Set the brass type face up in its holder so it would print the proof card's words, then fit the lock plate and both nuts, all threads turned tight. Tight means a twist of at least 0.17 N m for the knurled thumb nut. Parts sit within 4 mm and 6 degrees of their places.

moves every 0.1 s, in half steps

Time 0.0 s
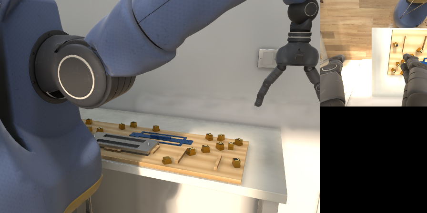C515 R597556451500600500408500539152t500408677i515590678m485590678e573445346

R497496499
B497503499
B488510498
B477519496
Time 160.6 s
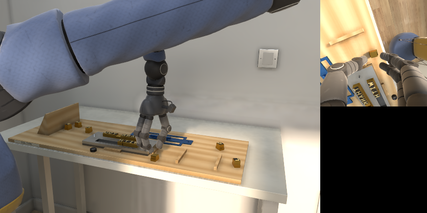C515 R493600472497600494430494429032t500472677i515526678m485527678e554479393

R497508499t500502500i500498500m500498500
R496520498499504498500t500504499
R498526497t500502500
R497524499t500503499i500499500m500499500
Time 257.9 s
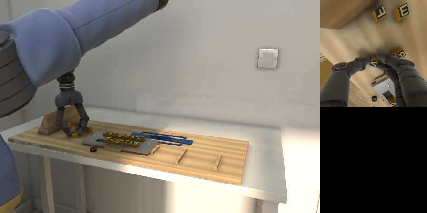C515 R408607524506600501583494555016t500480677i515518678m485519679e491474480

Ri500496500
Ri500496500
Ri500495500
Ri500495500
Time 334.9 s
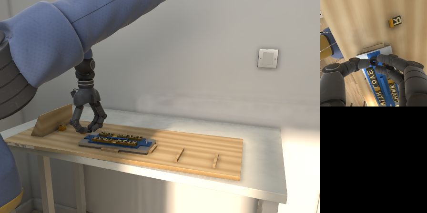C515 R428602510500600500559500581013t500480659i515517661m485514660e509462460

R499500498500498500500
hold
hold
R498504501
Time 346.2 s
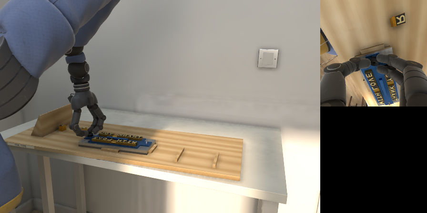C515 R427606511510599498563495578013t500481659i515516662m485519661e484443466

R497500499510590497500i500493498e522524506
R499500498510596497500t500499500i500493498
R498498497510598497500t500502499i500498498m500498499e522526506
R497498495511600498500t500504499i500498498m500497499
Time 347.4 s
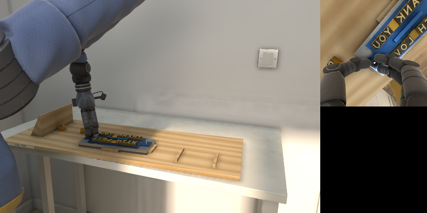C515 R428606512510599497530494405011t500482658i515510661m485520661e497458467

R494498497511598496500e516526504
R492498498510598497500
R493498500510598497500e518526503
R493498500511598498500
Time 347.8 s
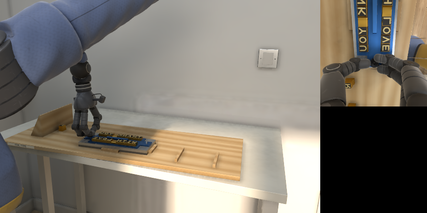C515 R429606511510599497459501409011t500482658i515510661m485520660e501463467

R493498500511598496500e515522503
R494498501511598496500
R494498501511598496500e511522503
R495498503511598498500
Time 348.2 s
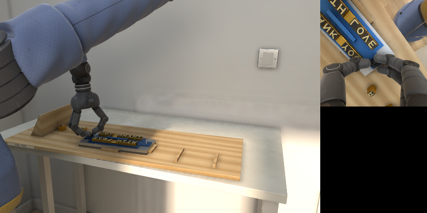C515 R429606510510599497409508458011t500481659i515510660m485519660e504467468

R495498503511598498500e513522502
R498498504511598496500
R498498504511598496500
R498498504510600497500t500506497i500498500e512522500
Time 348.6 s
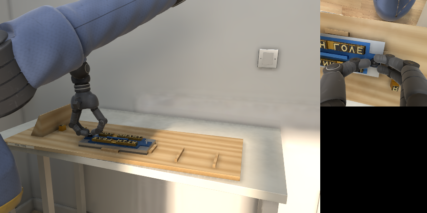C515 R428606510510599498405510529011t500481659i515510659m485519660e506472468

R499498503510600497500
R499498503510598497500e510518501
R499498503511598496500
R499498503511598496500
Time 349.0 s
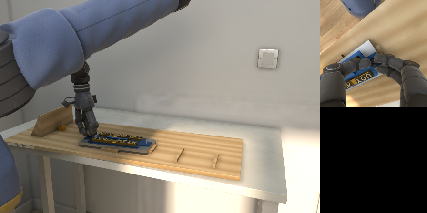C515 R427606510510599497448507585010t500481659i515509659m485519661e507475469

R501500502510594497500e512520500
R502500499508564498500
hold
hold
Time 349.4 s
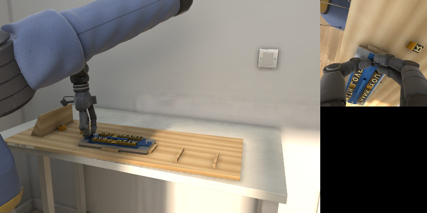C515 R427606510510599498492503600010t500482659i515509659m485519661e508477469

hold
R502500499500502500500t500503498i500499500m500497498e501494497
R503500501500496500500t500501500i500499500m500499500e493476495
R504498500496466500500t500499500i500501500m500501500e483460494
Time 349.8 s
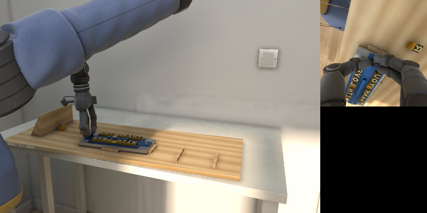C515 R427606510510600498492503600010t500481659i515509659m485519661e507475469

R504498500493432500500t500497500i500503500m500503500
R504498500491414501500t500496500i500504500m500505500e493478495
R504498500490406503500t500495500i500509500m500505500
R504498500489404502500t500498500i500511501m500501500e495482496
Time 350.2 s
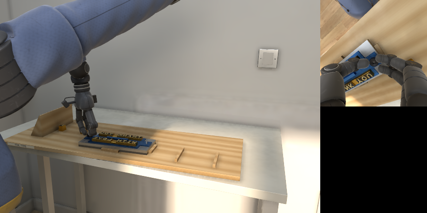C515 R428606510510600497438508578019t500477659i515515659m485523661e505469468

R503500501489406502500i500511500m500499499
R498498501489408502500i500507501m500498499
R497498502490406503500i500501500
R498496501490404503500i500498501
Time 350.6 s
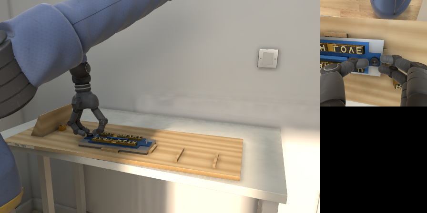C515 R428606511510599497402510519024t500477659i515525660m485522660e503466468

R497496499490404503500i500497500
R496498500489404502500
R496498500489404502500e487484501
R496498500490402503500
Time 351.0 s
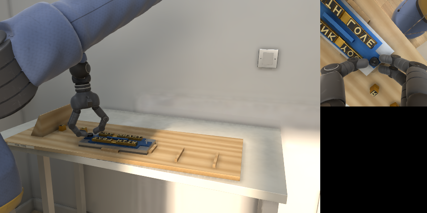C515 R428606511510599497410507458023t500477659i515522660m485522660e500463468

R497498499490402503500e487480498
R497498499492404502500
R496496500491404501500
R496498500489402502500e482482501
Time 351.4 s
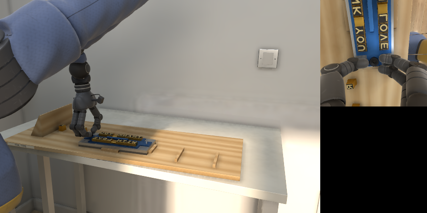C515 R428606511510599497469500405023t500477659i515522660m485522660e497459467

R494498501489402502500
R496498500490404503500e483480498
R496498498490404503500
R496496498489404502500
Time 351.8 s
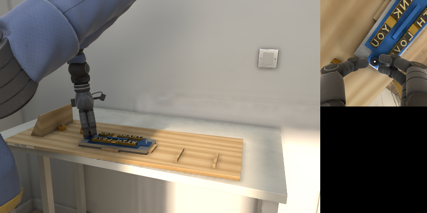C515 R428606511510599497539493408023t500477659i515522660m485522660e493453467

R496498498489402502500e483482498
R495496499490402503500
R496496498490404503500e484480496
R498496497489404502500
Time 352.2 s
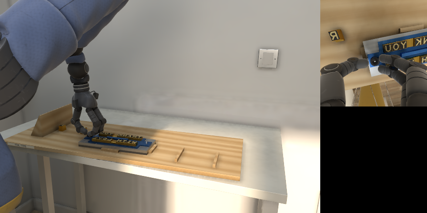C515 R427606511510599497586490450023t500477659i515522660m485522660e488449467

R496498498489402502500e478480499
R497498499489402502500
R497498499490404503500e482482497
R499498498490404503500
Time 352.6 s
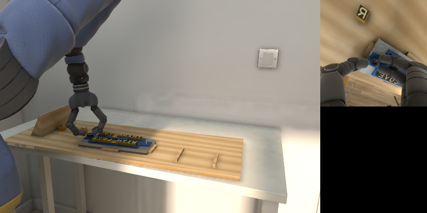C515 R427606511510599497595491529023t500477659i515522660m485522660e483444466

R500496496489404502500
R498496497489404502500e478482499
R499498498492432502500
R497498499497470502500
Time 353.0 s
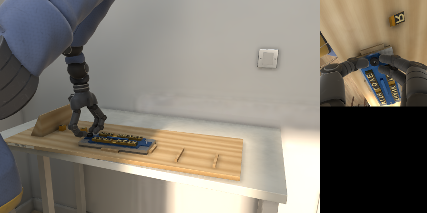C515 R427606510510599498559496581023t500477659i515522660m485522660e479440465

R499498498
hold
Rt500501500i500498500m500498500
Rt500505500i500495500m500495500
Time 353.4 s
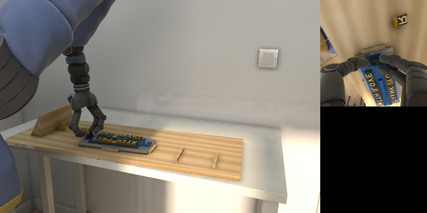C515 R427606510510599498556496583022t500477659i515521660m485522660e479440465

Ri500495500m500495500
Rt500504500i500495500m500495500
R497498499500502500500t500503500i500495500m500499500
R497498499503530498500t500503499i500499500e535534505
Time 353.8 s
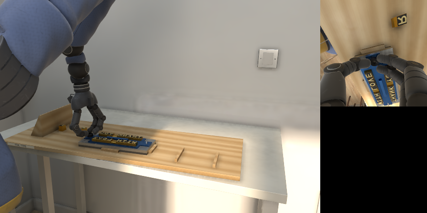C515 R427606510510599498557496582013t500481659i515517660m485518661e479440465

R497498499508566498500t500500499i500499499m500498499
R497500499510590497500t500501498i500498498m500495498
R497500499510598497500t500502498i500497498m500494497
R496500500510598497500
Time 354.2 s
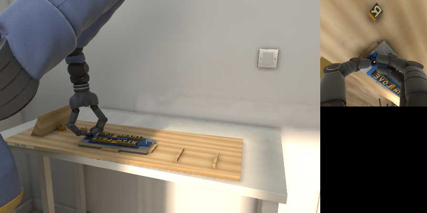C515 R427606511510599497593491537013t500482658i515516660m485518661e487447466

R497498499511598498500
R497498499512598497500m500495498e524526505
R497500499511598496500
R496500500510598497500e516524507
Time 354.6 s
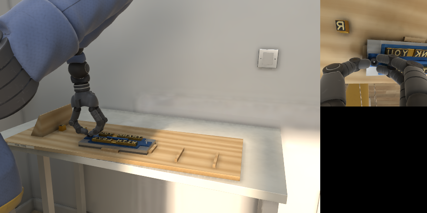C515 R428606511510599497593489466013t500481658i515516660m485518660e492453467

R496500500510598497500
R497500499511598496500
R497500499511598496500i500496498m500495498e520526502
R497500499511598498500
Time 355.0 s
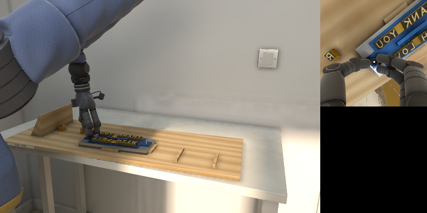C515 R428606511510599497547492412013t500481658i515516660m485518660e496458468

R497498499511598498500e519524501
R497498499511598496500
R497500499511598496500
R497500499510598497500e517526502
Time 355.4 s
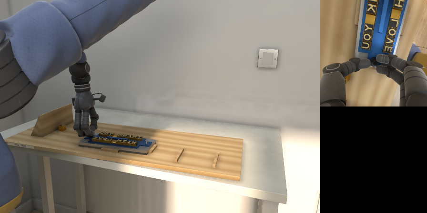C515 R428606511510599497485499401013t500481659i515515660m485517660e500462468

R497500499511598498500
R498500501511598496500e515522503
R498500501511598496500
R498500501510594497500e503506501
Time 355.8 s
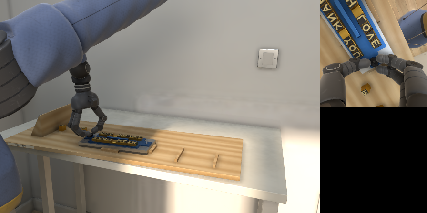C515 R428606511510599497418507443013t500481659i515515660m485517660e503467468

R498500501510592497500e502500499
R498500501510592497500
R500500500510594497500e514520501
R499500498512596497500
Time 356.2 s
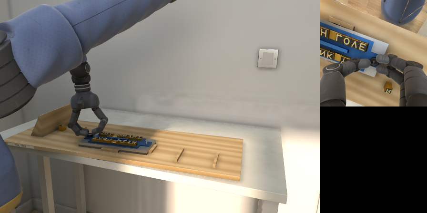C515 R428606511510599497401510508013t500481659i515515659m485517660e504468468

R499500498511598496500t500505498m500496499e513522502
R499500498510598497500
R497500499510598497500e511522503
R497500499511598496500m500495498
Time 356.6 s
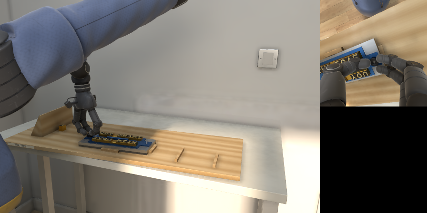C515 R428606511510599497425509566013t500481659i515515659m485518661e506472468

R497500499511598496500e509522504
R497502499511596498500e512522500
R497502499508570498500
R499500498503532498500
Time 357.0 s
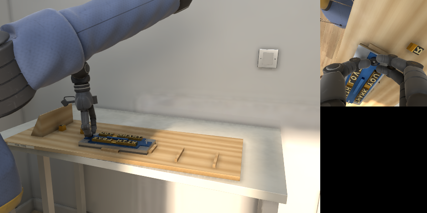C515 R428606511510599497489504599013t500481659i515515659m485517661e508476469

hold
hold
Rt500503498i500498499m500497498e499492498
R499500498500494500500t500501500i500499500m500499500e489474497
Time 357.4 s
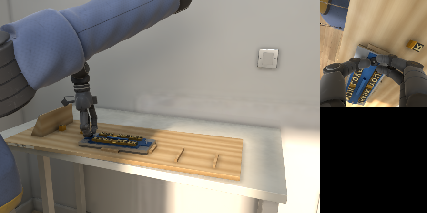C515 R428606511510599497493503600013t500481659i515515659m485517661e507475469

R499500498496464500500t500499500i500501500m500501500e479458496
R499500498494432501500t500497500i500503500m500503500
R499500498492412502500t500496500i500504500m500505500e493480495
R502498499490406503500t500496500i500504501
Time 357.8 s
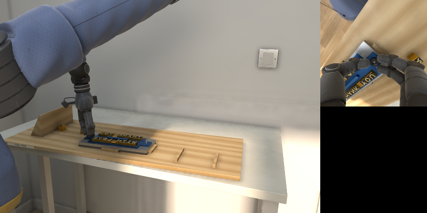C515 R428606510510599498452507588018t500479659i515518659m485520661e504468468

R500496500489404502500t500498500i500503501
R498496501489408502500m500501499e500500500
R497498502489410502500m500500499
R498498501490408503500i500501500
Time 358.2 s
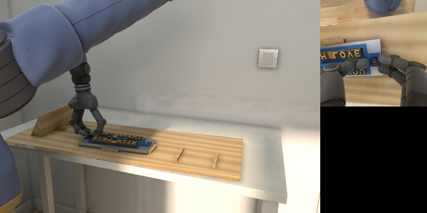C515 R428606511510599497411510544022t500477659i515521660m485522661e503467468

R498498501490404503500e492484498
R497498499489404502500
R496496500489402502500e484480500
R496498500490402503500
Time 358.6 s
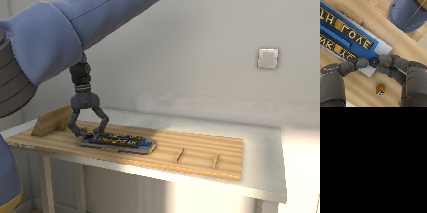C515 R428606511510599497406508466022t500477659i515521660m485522660e500462468

R497496502490404503500e487482498
R498498501489404502500
R497498499489404502500e482480501
R496498500490402503500
